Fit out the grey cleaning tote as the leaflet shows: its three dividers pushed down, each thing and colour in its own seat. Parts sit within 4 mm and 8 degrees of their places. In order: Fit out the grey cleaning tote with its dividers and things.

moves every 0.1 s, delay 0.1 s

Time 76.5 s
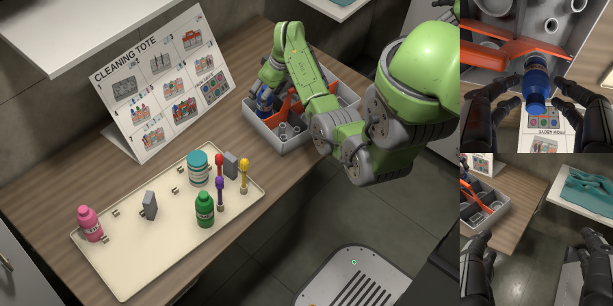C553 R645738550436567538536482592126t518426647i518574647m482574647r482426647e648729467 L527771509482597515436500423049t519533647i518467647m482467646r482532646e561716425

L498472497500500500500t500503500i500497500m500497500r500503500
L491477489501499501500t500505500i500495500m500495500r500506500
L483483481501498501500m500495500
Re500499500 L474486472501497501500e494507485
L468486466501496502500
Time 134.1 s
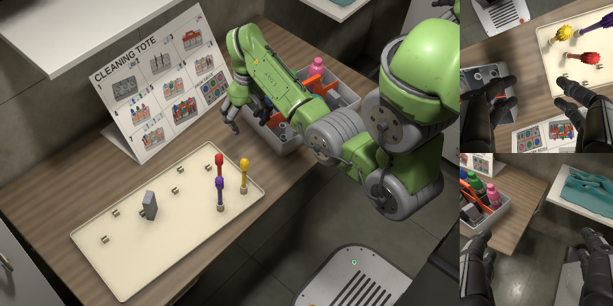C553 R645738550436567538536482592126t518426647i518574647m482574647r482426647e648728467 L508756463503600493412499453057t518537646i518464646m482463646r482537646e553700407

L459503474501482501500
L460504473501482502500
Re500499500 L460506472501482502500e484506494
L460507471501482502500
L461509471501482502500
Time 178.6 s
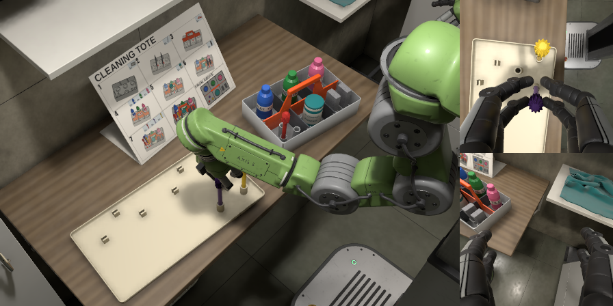C553 R645738550436567538536482592126t518426647i518574647m482574647r482426647e647724465 L498765429519596520572500430008t518512645i518488644m482483646r482516646e557714389

L500486499
L500480498
L500477498
L502477503
L504480509500499499500
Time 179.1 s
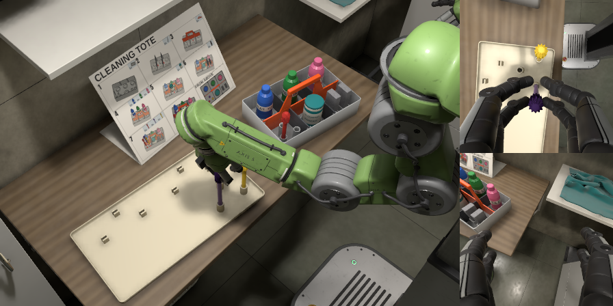C553 R645738550436567538536482592126t518426647i518574647m482574647r482426647e647724465 L498757429519596520572500430008t518512645i518488644m482483646r482516646e556709389

L508485519500496499500
L511489529500494499500
L517491538501492499500
L522491542501490499500
L527491542501488500500
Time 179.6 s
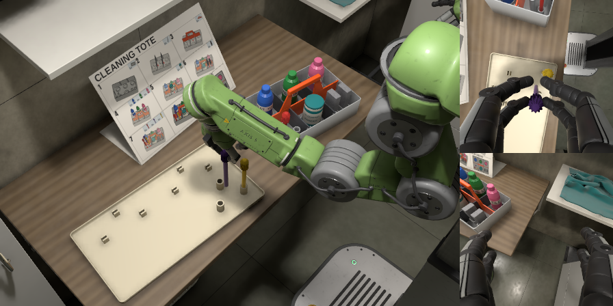C553 R645738550436567538536482592126t518426647i518574647m482574647r482426647e647724465 L504750444518596522579499438008t518512645i518488644m482483646r482516646e557705392

L530492541502487500500
L531492541502487500500
L531493541501487500500
L530494542501488500500
L529494543501489500500
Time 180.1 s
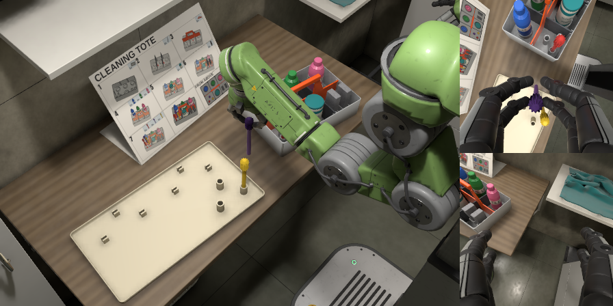C553 R645738550436567538536482592126t518426647i518574647m482574647r482426647e647724465 L519746467512596526591500458008t518512645i518488644m482483646r482516646e562704396

L529495543501490500500
L530497541500490500500
L531499536500490500500
L530501530500490500500
L525506521500492500500
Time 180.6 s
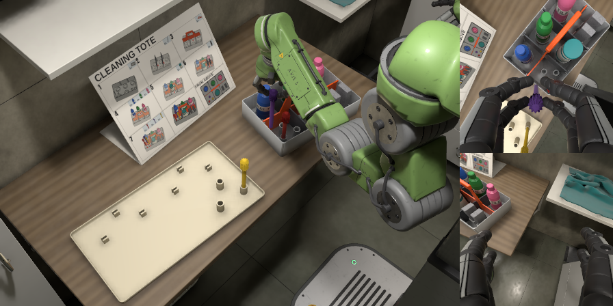C553 R645738550436567538536482592126t518426647i518574647m482574647r482426647e647724465 L534745489507596527597500476008t518512645i518488644m482483646r482516646e563702406

L518511514500495500500
L509514506501497500500
L502513501
L500509498
hold
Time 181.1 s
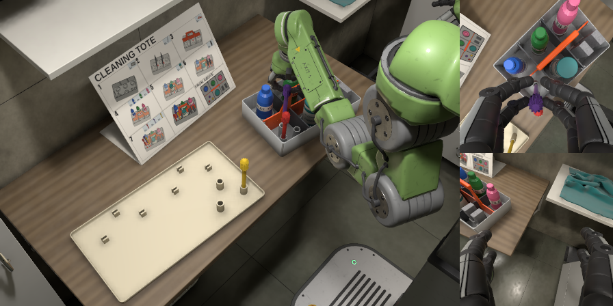C553 R645738550436567538536482592126t518426647i518574647m482574647r482426647e647724465 L541751495505596527599500483008t518512645i518488644m482483646r482516646e564704407

hold
hold
hold
hold
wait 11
L500501498
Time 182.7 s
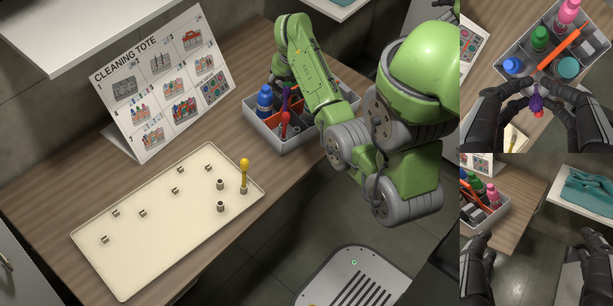C553 R645738550436567538536482592126t518426647i518574647m482574647r482426647e647724465 L541751495505596527599500483008t518512645i518488644m482483646r482516646e564704407

L500502498500501501500
L501503498
L501503498
L500503498
L499503498
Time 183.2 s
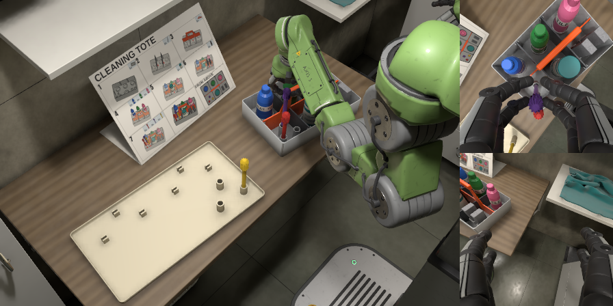C553 R645738550436567538536482592126t518426647i518574647m482574647r482426647e647724465 L541753495504596527598501482008t518512645i518488644m482483646r482516646e565705406

L500504499
L500505499
L500505498
L500505498
L500505498
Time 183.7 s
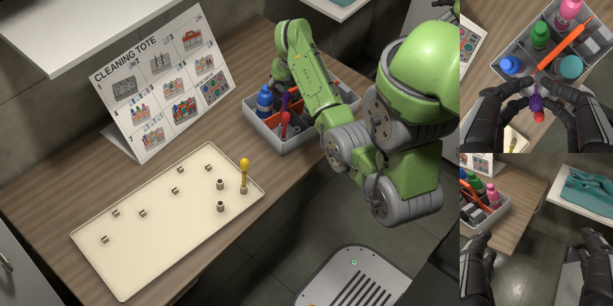C553 R645738550436567538536482592126t518426647i518574647m482574647r482426647e647724465 L541756495504596527598501482008t518512645i518488644m482483646r482516646e565706406

L500504499
L500504499
L500505498
L500505498
L500505498
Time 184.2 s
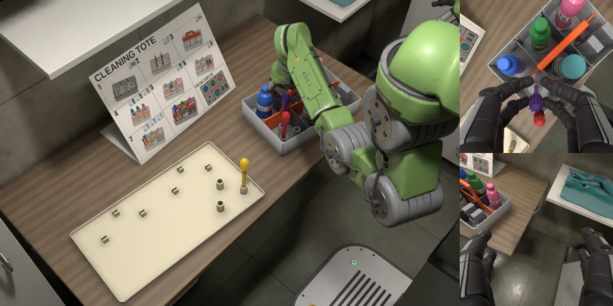C553 R645738550436567538536482592126t518426647i518574647m482574647r482426647e647724465 L541759495504596527598501482008t518512645i518488644m482483646r482516646e565707406

L500505499
L501505498
L501504498
L500505498
L500505499
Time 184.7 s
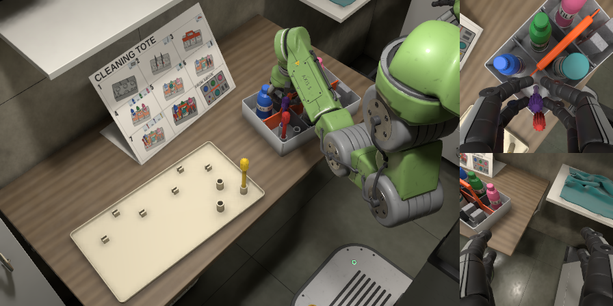C553 R645738550436567538536482592126t518426647i518574647m482574647r482426647e647724465 L541762495504596527598501482008t518512645i518488644m482483646r482516646e565708406

L500505499
L500504498
L500505498
L500505498
L500504498
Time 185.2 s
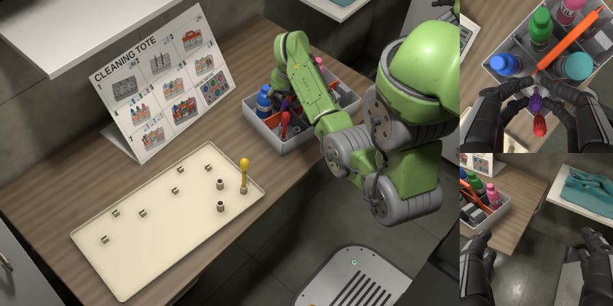C553 R645738550436567538536482592126t518426647i518574647m482574647r482426647e647724465 L541765495504596527598501482008t518512645i518488644m482483646r482516646e565709406

hold
hold
hold
hold
hold
hold
L500500498
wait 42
Lt500501500i500499500m500505498r500496498
Lt500505501i500494501m500500499r500501499
Lt500509502i500490502m500495500r500506500
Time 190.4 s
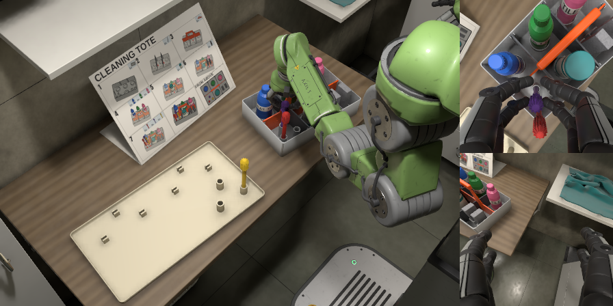C553 R645738550436567538536482592126t518426647i518574647m482574647r482426647e647724465 L541766495504596527598501482010t518513645i518488644m482483646r482516646e565709405

Lt500509502i500490502m500493501r500507501
Lt500506501r500506501
hold
Lr500501500
hold
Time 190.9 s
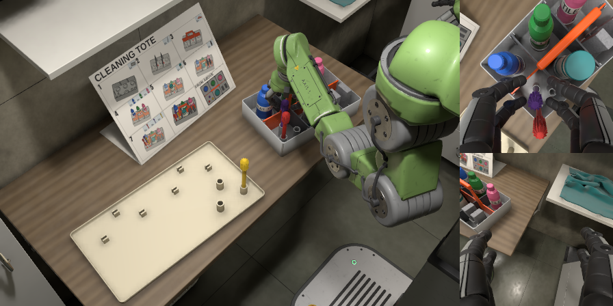C553 R645738550436567538536482592126t518426647i518574647m482574647r482426647e647724465 L541766495504596527598501482030t518523647i518477647m482477647r482523647e565709405

L500495499
L500488499
L500482499
L500479498t500501500i500499500
L497481493498502500500t500505500i500495500m500495500r500505500
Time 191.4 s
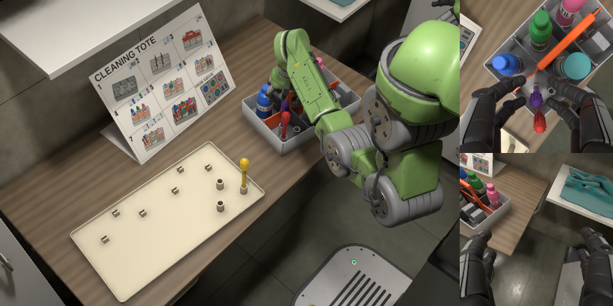C553 R645738550436567538536482592126t518426647i518574647m482574647r482426647e647724465 L541761495504596527598501482030t518523647i518477647m482477647r482523646e565707406

L493485486496504501500
L489491478494507501500
L486495472492509502500m500499500r500501500
L483498467490511503500
L481499463489512504500
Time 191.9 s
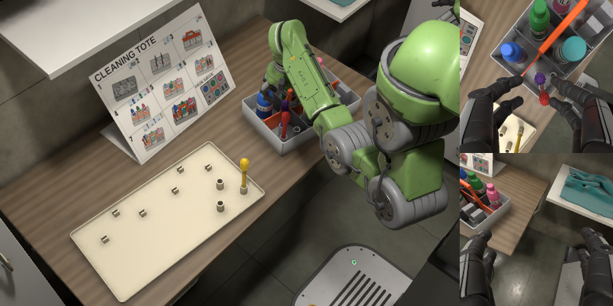C553 R645738550436567538536482592126t518426647i518574647m482574647r482426647e647724465 L536755485504598517596501471040t518528647i518472647m482472647r482528647e564704404

L480500461488513504500
L479501460488513505500
L479501460489513506500
L479501460489513506500
L479501460489513507500
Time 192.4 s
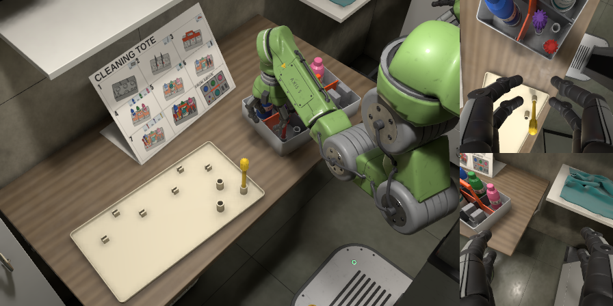C553 R645738550436567538536482592126t518426647i518574647m482574647r482426647e647724465 L526755466498600499587501451040t518528647i518472647m482472647r482528647e564703400

L480501461490513507500
L482502464491511506500
L485503469493509506500
L489506477495507505500
L494510486496505503500
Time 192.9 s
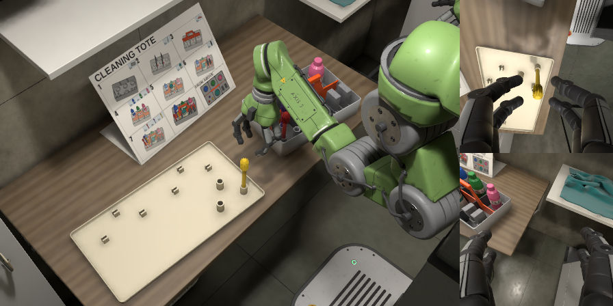C553 R645738550436567538536482592126t518426647i518574647m482574647r482426647e647724465 L515756446485598484574501433040t518528647i518472647m482472647r482528647e567706391

L497510493
L498505497499501501500
hold
hold
L501500499
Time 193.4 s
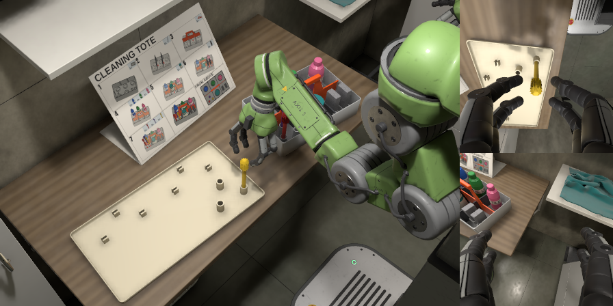C553 R645738550436567538536482592126t518426647i518574647m482574647r482426647e647724465 L514760443482597482571500430040t518528647i518472647m482472647r482528647e568708391

L501504499
L500509499
L500513499
L500516499
L500514499
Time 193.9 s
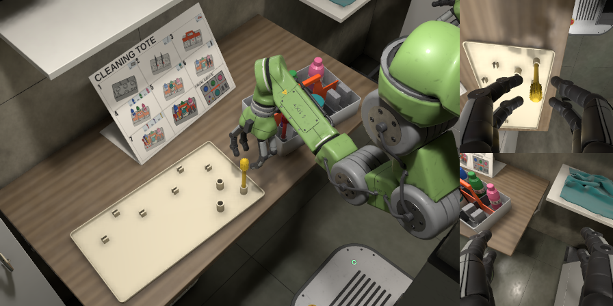C553 R645738550436567538536482592126t518426647i518574647m482574647r482426647e647724465 L514765443482597482572500430040t518528647i518472647m482472647r482528647e568710391

L500510499
L500505499
hold
hold
Lt500497500i500503500m500503500r500497500
Lt500492500i500508500m500509500r500492500
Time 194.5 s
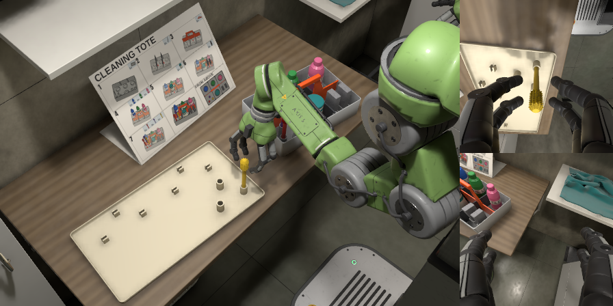C553 R645738550436567538536482592126t518426647i518574647m482574647r482426647e647724465 L514768443482597482571500430039t518527647i518473647m482473647r482527647e568711391

Lt500488500i500512500m500512500r500488500
Lt500488500i500512500m500512500r500488500
Lt500498499i500503499m500503499r500497499
Lt500496498i500507497m500508497r500493497
Lr500493497
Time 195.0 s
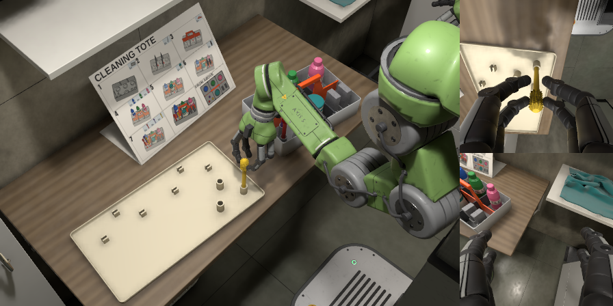C553 R645738550436567538536482592126t518426647i518574647m482574647r482426647e647724465 L514768443482597482571500430015t518516646i518485646m482483646r482517646e568711391

Lt500496499
Lr500493498
hold
Li500501500m500507498
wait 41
L500498499
L500493499
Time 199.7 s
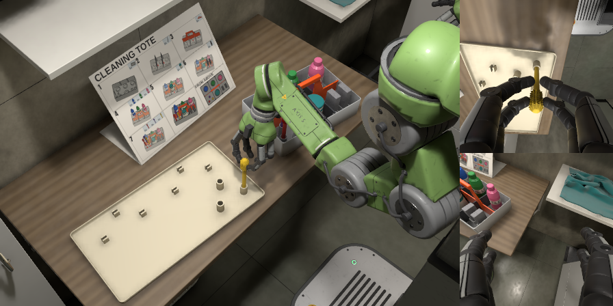C553 R645738550436567538536482592126t518426647i518574647m482574647r482426647e647724465 L514768443482597482571500430006t518512645i518490644m482484646r482517646e568711391

L500486499
L500480498
L500477498
L504476501500502500500
L510477505499504500500e500494503
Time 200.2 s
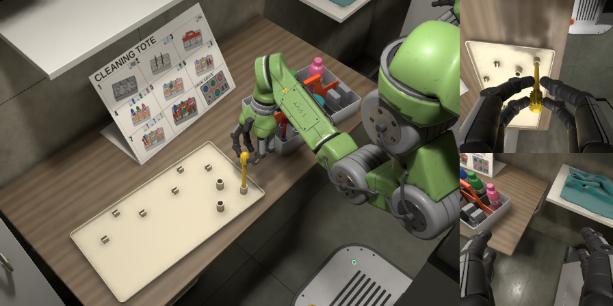C553 R645738550436567538536482592126t518426647i518574647m482574647r482426647e647724465 L514759443482597482571501430006t518512645i518490644m482484646r482517646e568707391

L519480511499509499500e501497504
L527482517499513499500e502498505
L533483521498515498500e502497507
L536485523498517498500e502495509
L535487523499518498500
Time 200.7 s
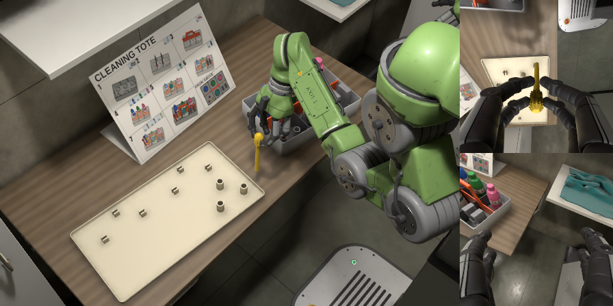C553 R645738550436567538536482592126t518426647i518574647m482574647r482426647e647724465 L527748452479597484555498416006t518512645i518490644m482484646r482517646e569705393

L533489522499518499500
L530491521499518499500e503498510
Re500501501 L527494519500518499500e503503510
L524497518501518499500
L521499517501518499500
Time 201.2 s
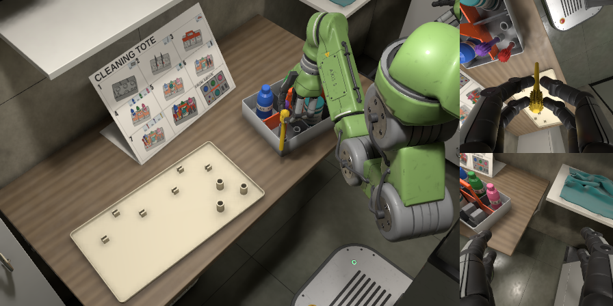C553 R645738550436567538536482592126t518426647i518574647m482574647r482426647e647724465 L543744464476597490524496403006t518512645i518490644m482484646r482517646e571705398

L518501517501518499500
L516502516501518499500
L514503516501518500500e502504504
Re500498500 L511503515502517500500e502505505
L508504516502517500500
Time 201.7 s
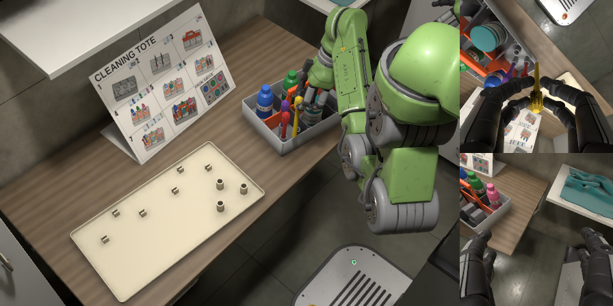C553 R645738550436567538536482592126t518426647i518574647m482574647r482426647e647724465 L552745475475597500490497400006t518512645i518490644m482484646r482517646e572708401

L506504516502516500500
L504504515502515500500
L503505513502513500500
L502508510501511500500
L501510507501509500500
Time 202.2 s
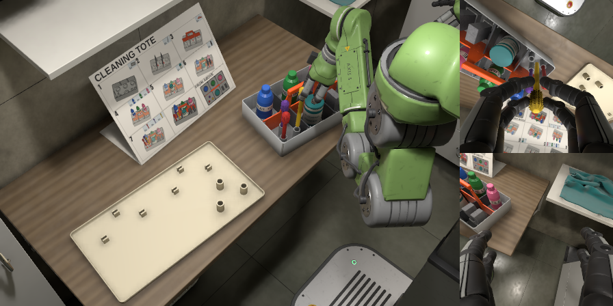C553 R645738550436567538536482592126t518426647i518574647m482574647r482426647e647724465 L554748483476597509464499407006t518512645i518490644m482484646r482517646e572712405

L501513503
L500514500501502500500
L500509499
hold
hold
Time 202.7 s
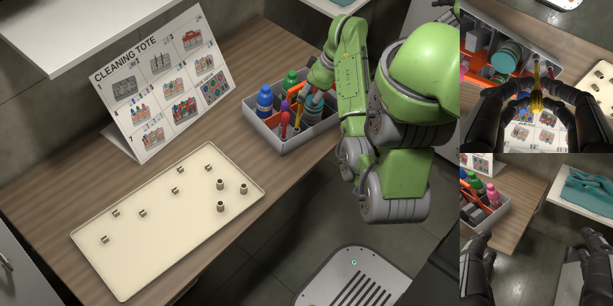C553 R645738550436567538536482592126t518426647i518574647m482574647r482426647e647724465 L554754485476597511458500409006t518512645i518490644m482484646r482517646e572715404

hold
hold
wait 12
L500501498500500499500
L500502499
L500503499500500499500
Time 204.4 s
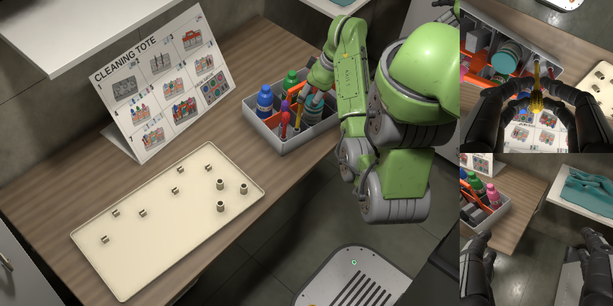C553 R645738550436567538536482592126t518426647i518574647m482574647r482426647e647724465 L554754485477597511458500409006t518512645i518490644m482484646r482517646e572715404

L500503499
L500504498
L500504498
L500504498
L500505499
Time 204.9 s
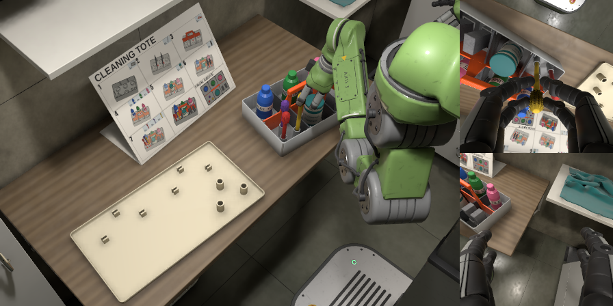C553 R645738550436567538536482592126t518426647i518574647m482574647r482426647e647724465 L555757485478597511458500409006t518512645i518490644m482484646r482517646e572716404

L500505499
L500505499
L500505498
L500505498
L500505498
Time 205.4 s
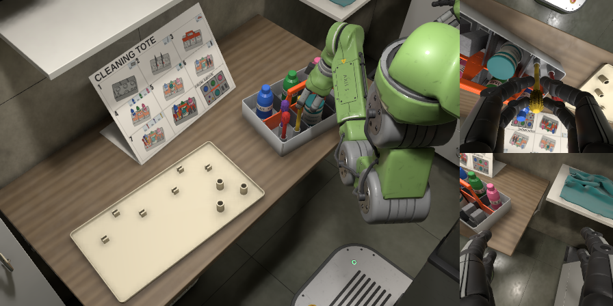C553 R645738550436567538536482592126t518426647i518574647m482574647r482426647e647724465 L555760485478597511458500409006t518512645i518490644m482484646r482517646e572717403

L500505499
L500505499
L500504499
L500505499
L500505498
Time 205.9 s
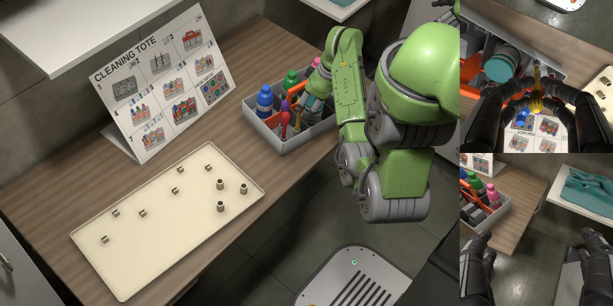C553 R645738550436567538536482592126t518426647i518574647m482574647r482426647e647724465 L555763485478597511458500409006t518512645i518490644m482484646r482517646e572718403

L500505498
L500505499
L500505499
L500504498
L500505498
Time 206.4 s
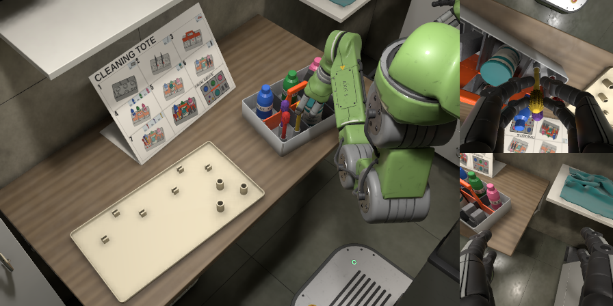C553 R645738550436567538536482592126t518426647i518574647m482574647r482426647e647724465 L554765485478597511458500409006t518512645i518490644m482484646r482517646e572719403

L500505499
L500505499
L500504499
hold
hold
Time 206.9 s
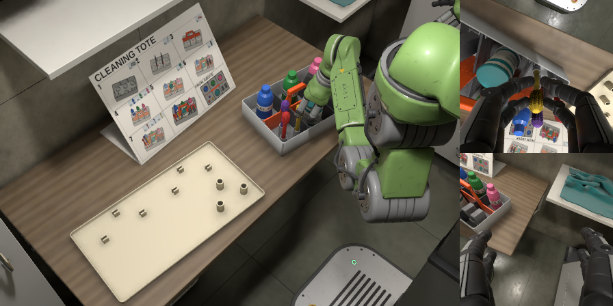C553 R645738550436567538536482592126t518426647i518574647m482574647r482426647e647724465 L554768485478597511458500409006t518512645i518490644m482484646r482517646e572720402

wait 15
Lt500502501i500497501m500504499r500496499
Lt500507502i500492502m500498500r500502500
Lt500511501i500488502m500493500r500506500
Lt500509501i500489502m500493500r500506500
Lm500494500
Lm500497500
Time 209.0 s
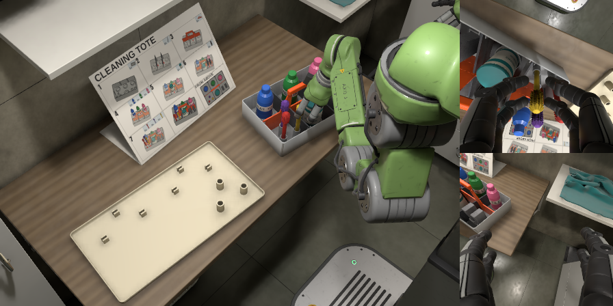C553 R645738550436567538536482592126t518426647i518574647m482574647r482426647e647724465 L555768485478597511458500409026t518522646i518480646m482479646r482521646e572720402

L500493499m500499500
L500486499
L500480499
L500476498501500499500t500503500i500498500m500498500r500503500
L501470492503500498500t500508500i500492500m500492500r500508500
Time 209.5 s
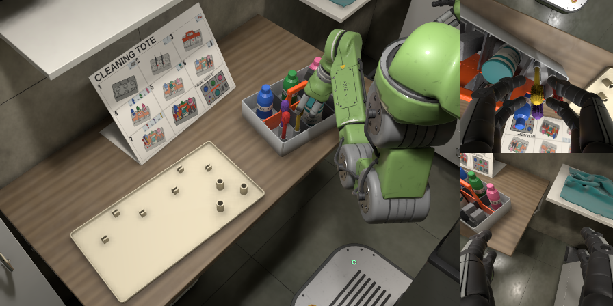C553 R645738550436567538536482592126t518426647i518574647m482574647r482426647e647724465 L555762485478597511458501409031t518523647i518477647m482476646r482523646e572717403

L502467485505501496500t500513500i500487500m500487500r500513500
L502464478507501494500t500516500i500483500m500484500r500516500
Re500499500 L503463473509501492500t500512500m500487500r500513500e500497471
L503466474509501493500
L503472478507501494500
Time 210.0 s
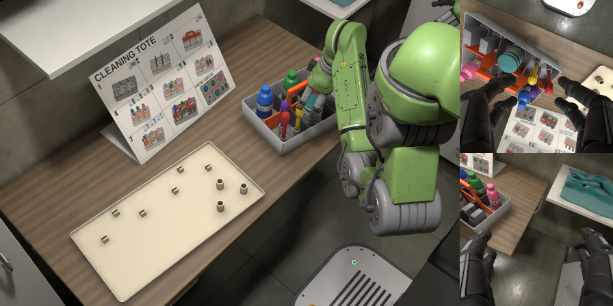C553 R645738550436567538536482592126t518426647i518574647m482574647r482426647e647724465 L556743476488596525457517411067t518542647i518459647m482459647r482541646e572715390

L502479484505501495500m500499500
L501485489504501496500
L500492494
hold
hold
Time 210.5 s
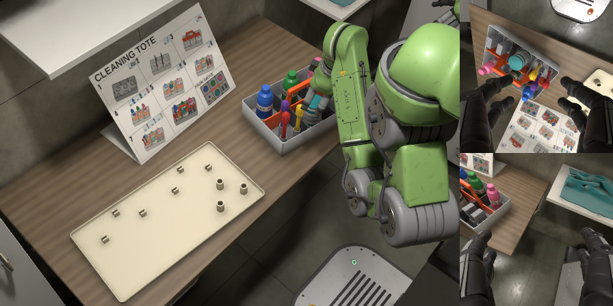C553 R645738550436567538536482592126t518426647i518574647m482574647r482426647e647724465 L557735471494594532457527414069t518543647i518458647m482457646r482543646e573713384

hold
L500500498
hold
hold
hold
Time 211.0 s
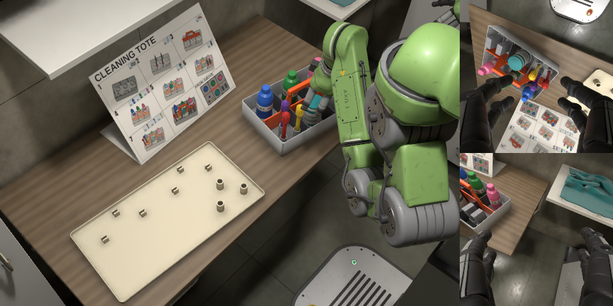C553 R645738550436567538536482592126t518426647i518574647m482574647r482426647e647724465 L557735470494595532457526414069t518543647i518458647m482457646r482543646e573713384

hold
hold
hold
hold
hold
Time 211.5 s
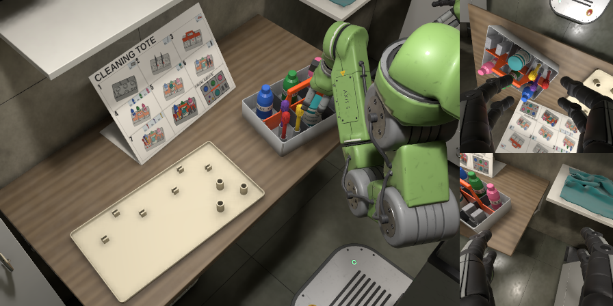C553 R645738550436567538536482592126t518426647i518574647m482574647r482426647e647724465 L557735470494595532457526414069t518543647i518458647m482457646r482543646e573713384

done
